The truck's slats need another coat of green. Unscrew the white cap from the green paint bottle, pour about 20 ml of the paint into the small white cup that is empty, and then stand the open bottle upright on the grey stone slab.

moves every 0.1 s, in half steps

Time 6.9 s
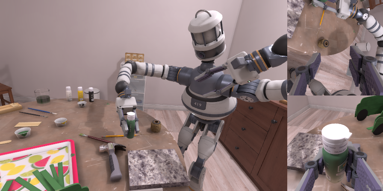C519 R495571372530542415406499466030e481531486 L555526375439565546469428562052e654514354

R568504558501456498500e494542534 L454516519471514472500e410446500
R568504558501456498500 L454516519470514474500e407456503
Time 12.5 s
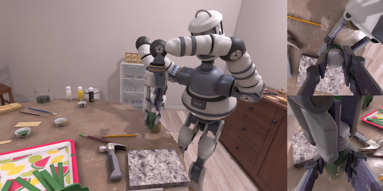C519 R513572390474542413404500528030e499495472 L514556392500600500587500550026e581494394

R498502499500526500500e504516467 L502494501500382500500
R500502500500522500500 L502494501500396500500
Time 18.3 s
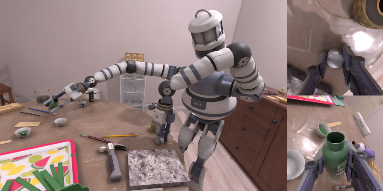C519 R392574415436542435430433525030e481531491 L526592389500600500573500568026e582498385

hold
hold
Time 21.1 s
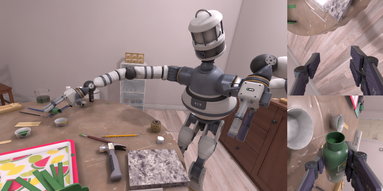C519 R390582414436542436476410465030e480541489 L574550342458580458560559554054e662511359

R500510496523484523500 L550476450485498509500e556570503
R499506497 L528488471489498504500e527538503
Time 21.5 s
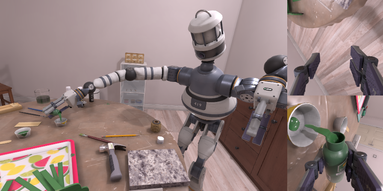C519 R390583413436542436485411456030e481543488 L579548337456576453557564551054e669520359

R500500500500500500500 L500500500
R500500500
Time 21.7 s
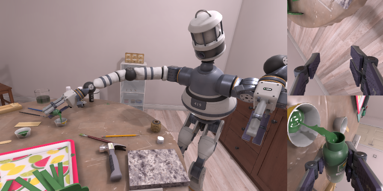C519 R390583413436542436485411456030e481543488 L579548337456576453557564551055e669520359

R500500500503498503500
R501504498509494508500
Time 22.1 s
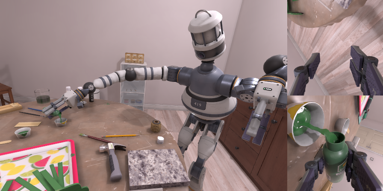C519 R390583413436542436491413451030e481543488 L579548337456577453557564551055e669520359

hold
hold
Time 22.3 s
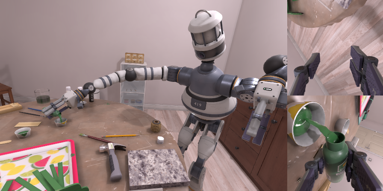C519 R390583413436542436494414450030e481543488 L579548337456577453557564551055e669520359

hold
R501504498507496505500
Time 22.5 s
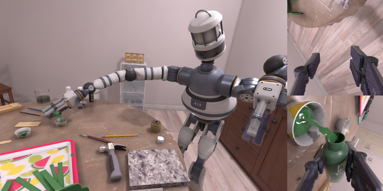C519 R390584413436542436494414450030e481543488 L579548337456577453557564551055e669520359

R502506496513492510500
R502504496511492509500
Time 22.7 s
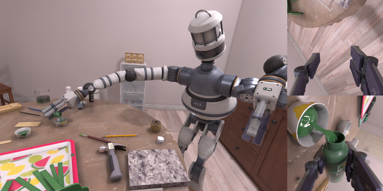C519 R390584412436543436499416445030e481544487 L579548337456577453557564551055e669520359

hold
hold
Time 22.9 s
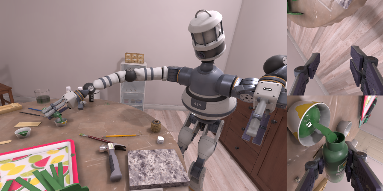C519 R390584412436543436500417444030e481544487 L579548337456577453557564551055e669520359

hold
R499496502491506492500
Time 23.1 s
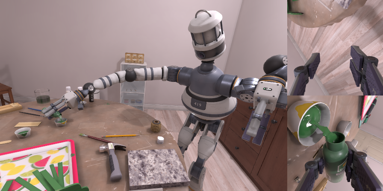C519 R390584412436543436500417445030e481544487 L579548337456577453557564551055e669520359

R499492506481512483500
R499490508477516477500
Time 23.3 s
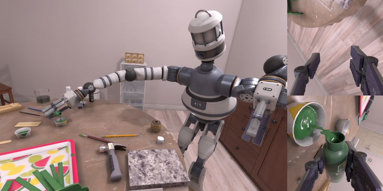C519 R390583413436542436492413451030e481544488 L579548337456577453557564551055e669520359

R499490508477514477500
R500490504477514477500
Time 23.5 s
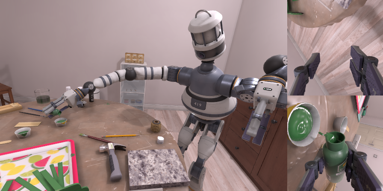C519 R390582414436542436483411459030e481542488 L579548337456577453557564551055e669520359

R500490504476516476500
R502492505477516477500
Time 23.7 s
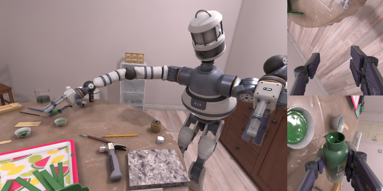C519 R390582414436542436476410465030e480541489 L579548337456577453557564551055e669520359

R501496507477516477500
R502500505477514477500
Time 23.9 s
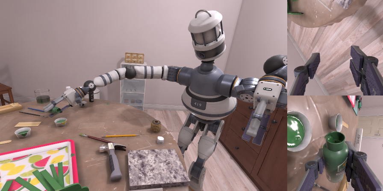C519 R390581415436542436465410476030e480540489 L579548337456577453557564551055e669520359

R502502505479514478500
R503502503487510485500
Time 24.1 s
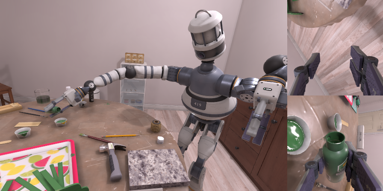C519 R390582415436543436459411482030e480540490 L579548337456577453557564551055e669520359

R502500501493504495500
hold
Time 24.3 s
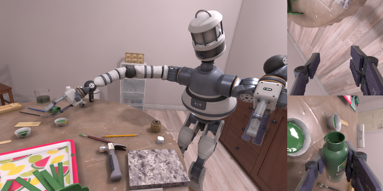C519 R391582415436542436456411485030e480539490 L579548337456577453557564551055e669520359

hold
hold
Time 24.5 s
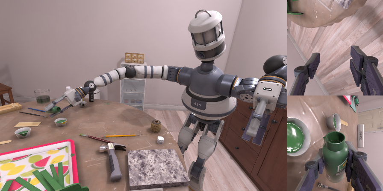C519 R391581415436542436456411485030e480539490 L579548337456577453557564551055e669520359

R502498501494504493500
R502496501487508485500
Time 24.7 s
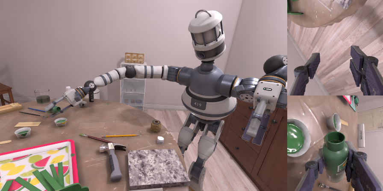C519 R391581415436542436454412488030e480539490 L579548337456577453557564551055e669520359

R504494500480514480500
R506492501476516476500
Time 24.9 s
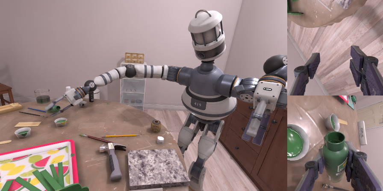C519 R391581415436542436447415497030e480538491 L579548337456577453557564551055e669520359

R509492500475518474500
R508492501475518474500
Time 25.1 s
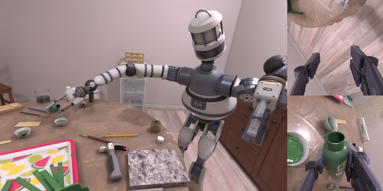C519 R392580415436542436440420507030e480536491 L579548337456577453557564551055e669520359

R510492498475516474500
R513492495473516471500
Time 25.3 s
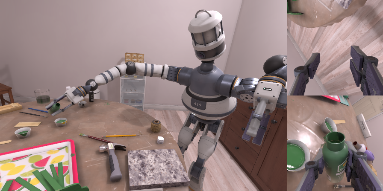C519 R393579415436542436434427518030e480534491 L579548337456577453557564551055e669520359

R518490493473516471500
R527488488473514471500
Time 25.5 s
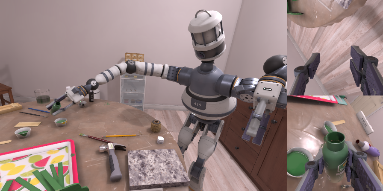C519 R395578414437542435428436528030e480531492 L579548337456577453557564551055e669520359

R535490485473514471500
R542490479474512469500
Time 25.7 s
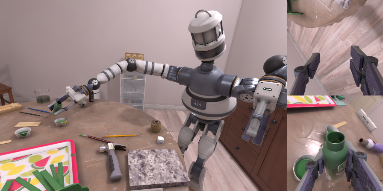C519 R399577413438543434424447537030e481528492 L579548337456577453557564551055e669520359

R551488472474510469500
R558486467475508467500
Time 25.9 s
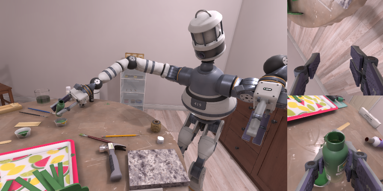C519 R404576410440543432420458544030e481524492 L579548337456577453557564551055e669520359

R564486463475508467500
R570486459475506467500
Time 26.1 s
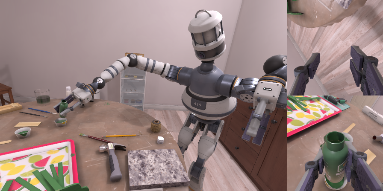C519 R410575407443544431418471549030e482521493 L579548337456577453557564551055e669520359

R579486454473504466500e508470501
R587486451474502469500e506476501
